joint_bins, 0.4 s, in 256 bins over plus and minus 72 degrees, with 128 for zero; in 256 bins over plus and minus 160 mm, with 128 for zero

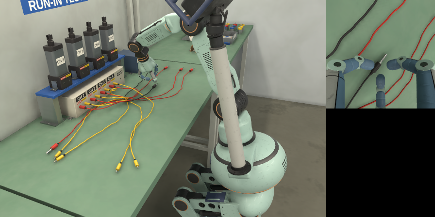R joints 12 8 98 -25 64 163, 446 -191 44, -9 -42 -90, -94 -25 21, 28, tips 0 -22 133, 19 11 133, -19 11 133. Torso joints 30. Base. Camera -189 1077 631, 36 -80 -48, -92 -40 -3

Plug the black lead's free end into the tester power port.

128 128 128 128 128 129 50 128 128 128 128 128 128 128 128 128 128 128 128 128
